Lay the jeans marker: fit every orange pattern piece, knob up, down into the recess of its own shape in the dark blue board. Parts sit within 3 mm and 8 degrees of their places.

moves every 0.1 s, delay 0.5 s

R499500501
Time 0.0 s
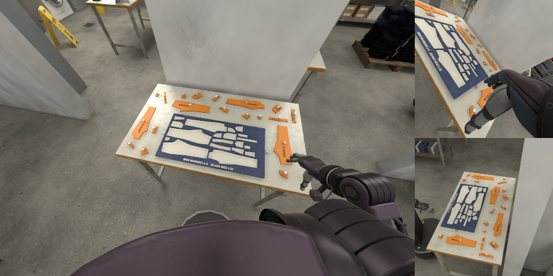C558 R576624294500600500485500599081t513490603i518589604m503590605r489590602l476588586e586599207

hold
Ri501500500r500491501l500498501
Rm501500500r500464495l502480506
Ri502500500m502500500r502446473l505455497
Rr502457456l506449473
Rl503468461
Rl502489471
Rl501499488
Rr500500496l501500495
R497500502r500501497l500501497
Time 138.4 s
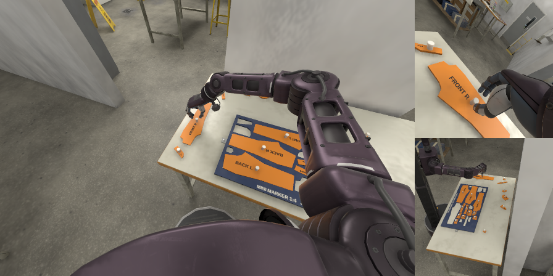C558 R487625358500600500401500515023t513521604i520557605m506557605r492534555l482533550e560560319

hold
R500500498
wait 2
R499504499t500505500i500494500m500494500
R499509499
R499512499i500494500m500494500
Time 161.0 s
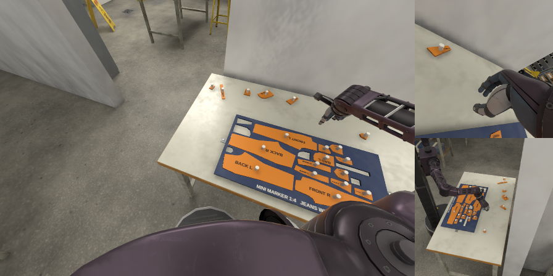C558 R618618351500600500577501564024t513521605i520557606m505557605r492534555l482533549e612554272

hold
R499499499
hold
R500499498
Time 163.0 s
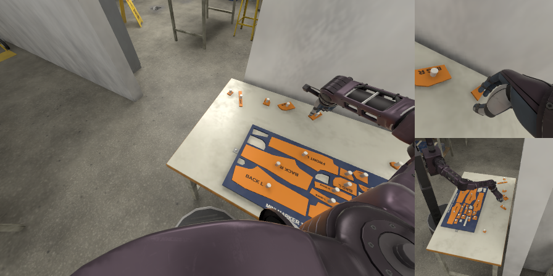C558 R615620361500600500577500564024t513521605i520557606m505557605r492534555l483533550e607555281

hold
hold
hold
hold
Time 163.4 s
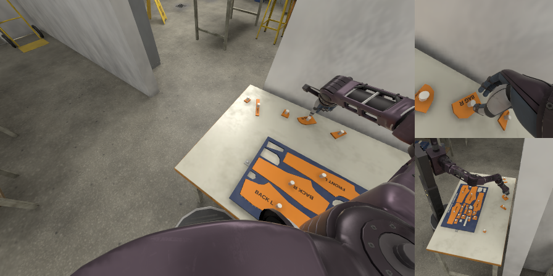C558 R615620361500600500577500564024t513521605i520557606m505557605r492534555l483533550e607555280

hold
hold
R499504500
R499509502
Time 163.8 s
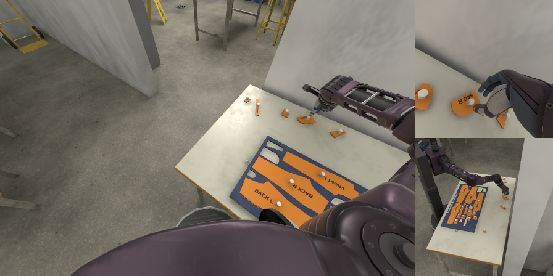C558 R615620361500600500577500564024t513521605i520557606m505557605r492534555l483533550e607555281

R499511501
R499509500
R499505499
R499502499
hold
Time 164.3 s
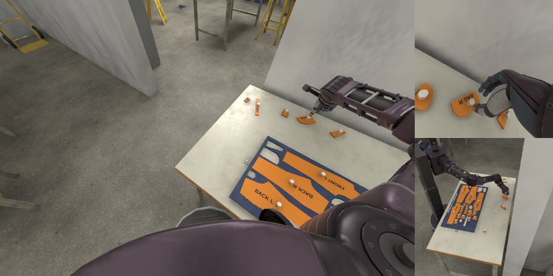C558 R615620361500600500577500564024t513521605i520557606m505557605r492534555l483533550e607556282

R499499500
hold
hold
hold
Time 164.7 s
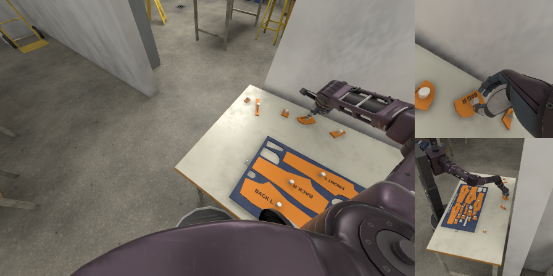C558 R615624362500600500577500564024t513521605i520557606m505557605r492534555l483533550e606557283

R499504499t500507500i500493500m500495500
R500509499
R500512500t500507500i500492500m500494500
R499512500t500506499i500492499m500494499
R499509499t500506499i500492499m500494499
R499505499t500502499i499497499m500499499
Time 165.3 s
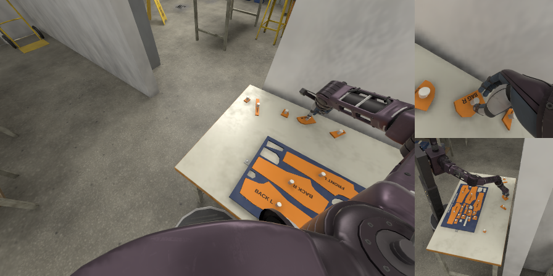C558 R615625362500600500577500564023t513521605i520557606m505557605r492534555l483533550e606557283

Rt500506498i499498499m500499499r500500499l500500499
Rr500500498l500500498
hold
Rt501504499r500500498l500500498
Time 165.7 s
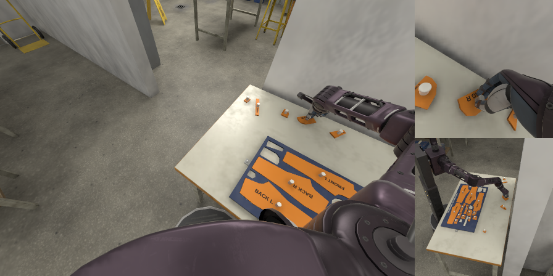C558 R615630362500600500577500564008t513529605i521548606m505550605r492534555l483533550e605559284

hold
hold
Rr500501499l501499500
hold
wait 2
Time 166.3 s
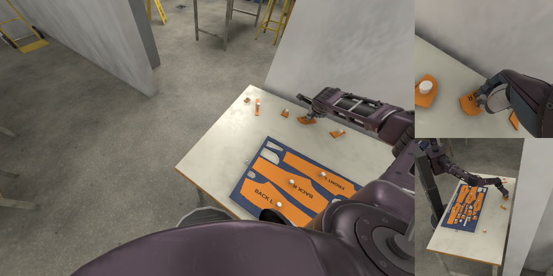C558 R615631362500600500577500564005t513530604i520547605m505550605r492534553l482533547e605559284

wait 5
R499492499
R498483498500498500500
R492472494500492500500
R486466488500484500500
R479470481500474500500
R474477476500467500500
R470488474500464500500
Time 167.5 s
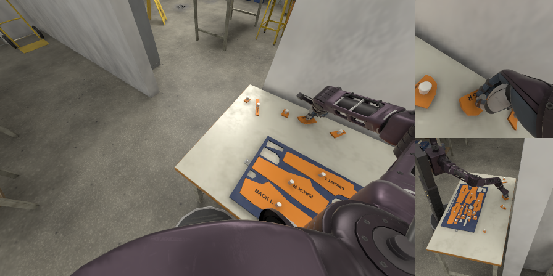C558 R615629362500600500577500564005t513530604i520547605m505550605r492534552l483532548e605559284

R469495473500462501500
R469499473500462501500
R469500473500462501500
R468501473499462500500
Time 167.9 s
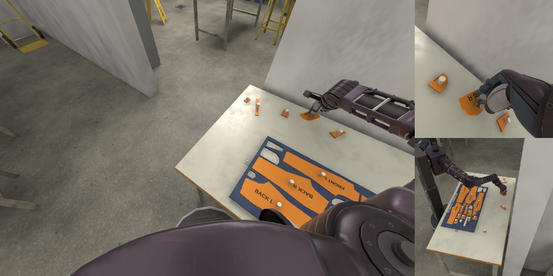C558 R609617356501600500556500583005t513530604i520547605m505550605r492534552l483532548e611554275

R468500474499462500500
R468500473500462501500
R469500473500462501500
R469500473500461501500e501502496
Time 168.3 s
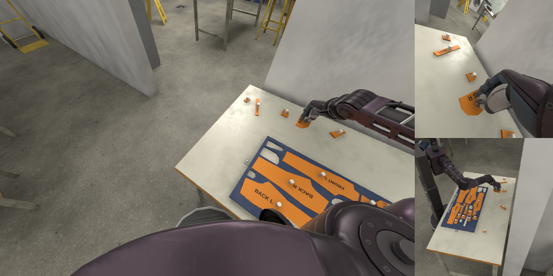C558 R596615345500600501506499600005t513530604i520547605m505550605r492534552l483532548e615551261

R468501474499461501500e500504502
R468506474499462501500e499504507
R469512474499463501500
R471520475499465500500
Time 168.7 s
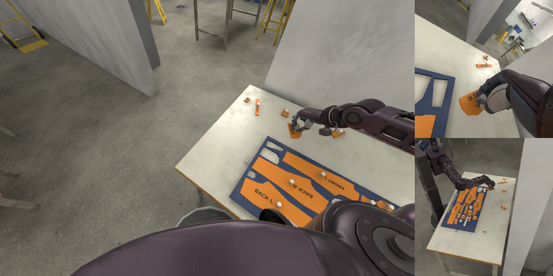C558 R584615334501600501454500589005t513530604i520547605m505550605r492534552l483532548e616550255

R475525479500469500500
R482521485500478500500
R490513492500488500500
R495505496
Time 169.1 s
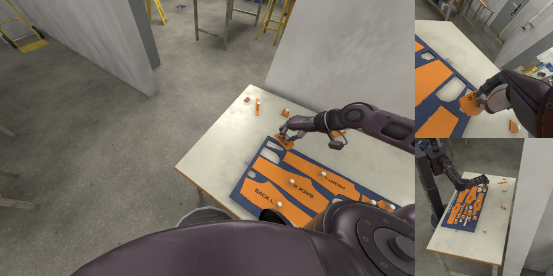C558 R571616323500600500414500551005t513530604i520547605m505550605r492534552l483532548e616550254

R498501499
hold
hold
hold
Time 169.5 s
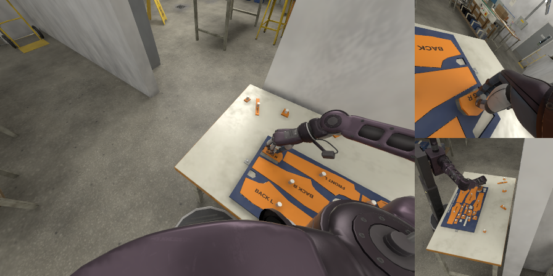C558 R563624315500600500401500515005t513530604i520547605m505550605r492534552l483532548e615552261

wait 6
R499500501
hold
hold
hold
hold
hold
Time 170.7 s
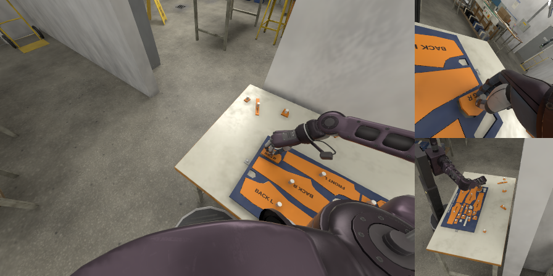C558 R562625314500600500401500513005t513530604i520547605m505550605r492534552l483532548e615553262

hold
R500502499500498503500
R501503499501498504500
R500506500501499503500
R499507500
R499506500
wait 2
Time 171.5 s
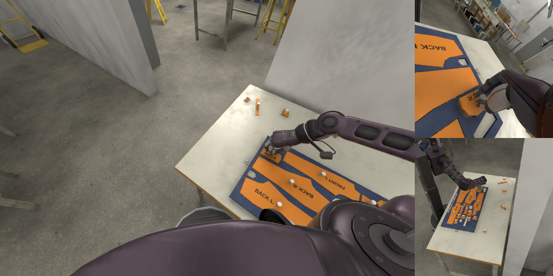C558 R562626315497600500401497512005t513530604i520547605m505550605r492534552l483532548e615553262

hold
R499500500
hold
hold
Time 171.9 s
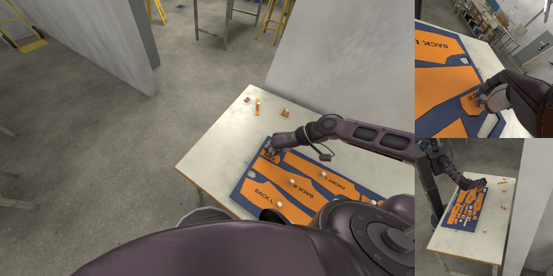C558 R562628315496600501401496512005t513530604i520547605m505550605r492534552l483532548e614554263

Rt500502500i500499500m500499500
R499499499t500501500i500499500m500499500
R499498499t500498500i500502500m500502500
R499497501t500496500i500504500m500505500
R498491505500502500500t500492500i501511500m500509500r500500501l500500501
R497484512499505499500t500493500i500509500r500500502
R495476527499513499500m500502500
R492473544499521499500r499500502l500500501
R490481556499526499500i499500500m500499500
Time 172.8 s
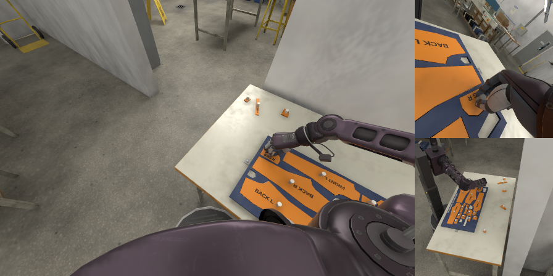C558 R562628314496600501401496512007t513529605i521547606m505550605r492534552l483532548e614554263

R490492561499529499500l500500501
R490498564500530499500r500500501
R489500564500530499500e480505541
R489500564500530499500e476501543
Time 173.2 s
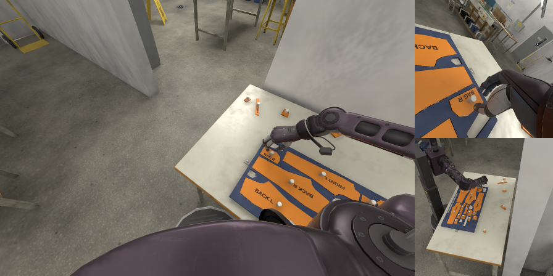C558 R562622320497600500402497520023t513522605i521557606m505558605r492534553l483532548e614553264

R489500563501530498500e472501543
R490501563501531498500
R490502562501530499500
R491509559501529499500
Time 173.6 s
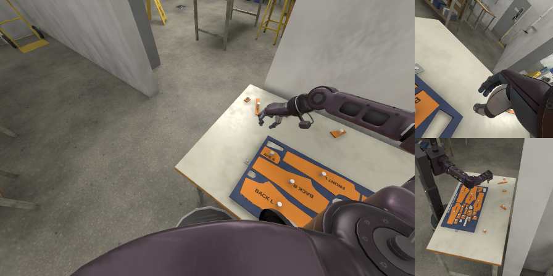C558 R557617348498600500421499561023t513521604i520557606m505557605r491534555l482532550e607556282

R492516551501525499500
R494517535501517499500
R497512519501510499500
R499507506
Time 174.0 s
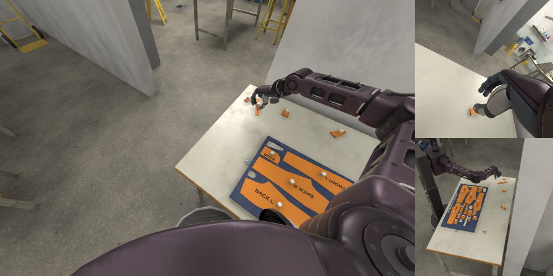C558 R554617371499600499449500586023t513521604i520557606m505557605r492534555l482532550e598557295

hold
R500500499
hold
hold
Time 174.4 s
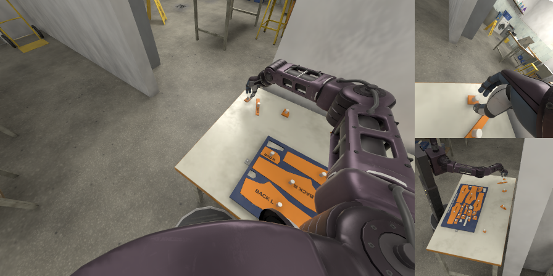C558 R550622392499600500481500598023t513521604i520557606m505557605r492534555l482532550e581561309

hold
hold
hold
hold
R500498498
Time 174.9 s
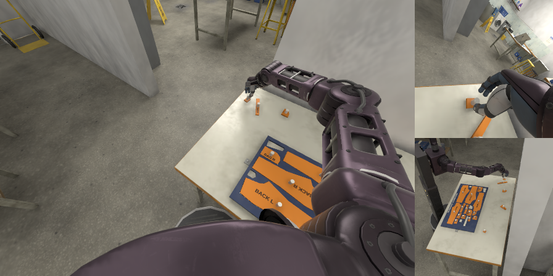C558 R550624394499600500485500599023t513521604i520557606m505557605r492534555l482532550e578562310

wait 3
R499504499t500505500i500494500m500495500
R499510500
R500512500t500505500i500494500m500495500
R499512499t500504500i500493500m500495500
R499508499t500504500i500494500m500495500
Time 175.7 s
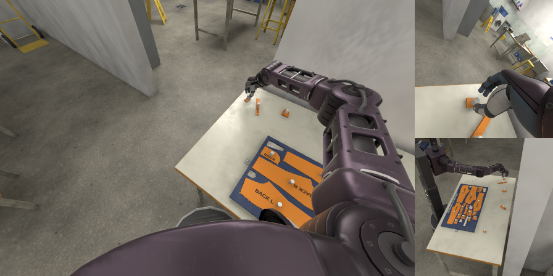C558 R550624394500600500485500599023t513521604i520557606m505557605r492534555l482532550e578562310

R499505499t500504500i500493499m500495500
Rt500501500i500494499m500495500
Rt500504499i499497499m500499499
Rt500506498i499499499r500500498l500501499
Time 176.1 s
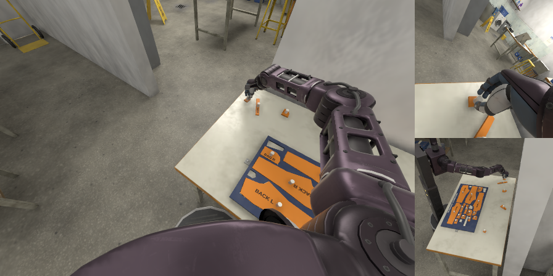C558 R550628394500600500485500599012t513526604i520551606m505552605r492534555l482532550e577564310

Rt501508498i499498499m500498499l500500498
Rr500500498
Rt501506499m500496499r500500498l500500498
hold
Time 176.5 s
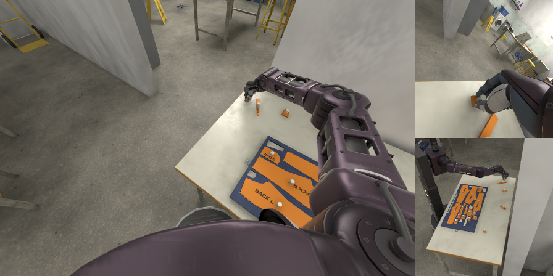C558 R550630394500600500485500599006t513527605i520544606m505547606r492534555l482532550e576566311

hold
Rr500500499l501500500
Rt500505498m500498499
hold
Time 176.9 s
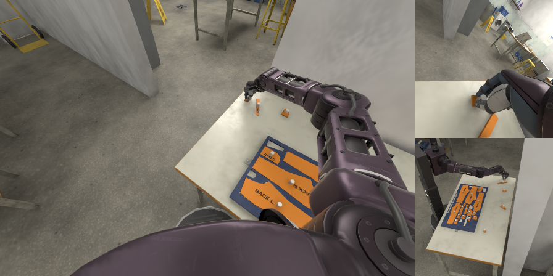C558 R550630394500600500485500599005t513529605i520545606m505548606r492534553l482532548e576566311

hold
Rt500505499
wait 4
R500492498
R501483495500501500500e509487498
R506471485500504500500
R512465472500507500500
R521469456500511500500
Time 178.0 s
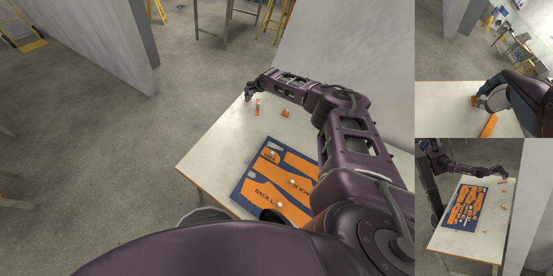C558 R550630394500600500485500599005t513529605i520545606m506548605r492534551l483533547e576566311

R527478444500515500500
R529488439499516500500
R530495437499517500500
R530499437499517500500
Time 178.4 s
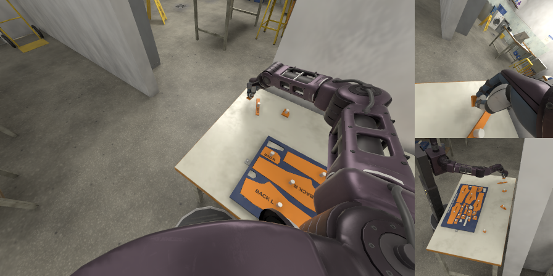C558 R552622390500600500488500599005t513529605i520545606m506548605r492534551l483533547e581561309

R530500436499517500500
R530500436499516500500
R530500436499516500500
R531500436500517500500
